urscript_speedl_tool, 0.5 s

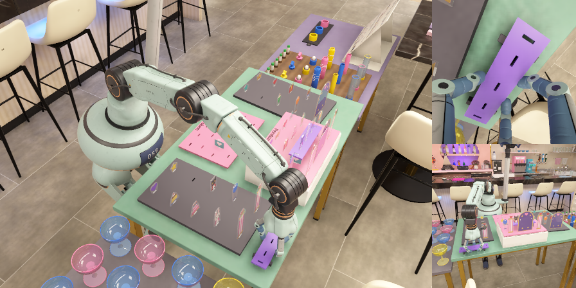R 187 998 626, 0 100 -1, 86 0 -51, 49, tips 0 -39 146, 23 17 144, -23 17 144. Base. Camera 1019, 1 69 72, 100 -1 0

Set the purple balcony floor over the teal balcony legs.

speedl(in_tool([0.000, 0.000, -0.018, 0.00, 0.00, 0.00]), a=5)
rq_move(199)
set_thumb([0.000, 0.006, -0.002])
set_index([0.006, -0.010, 0.001])
set_middle([-0.007, -0.008, 0.002])
set_base([0.000, 0.000, 0.000])
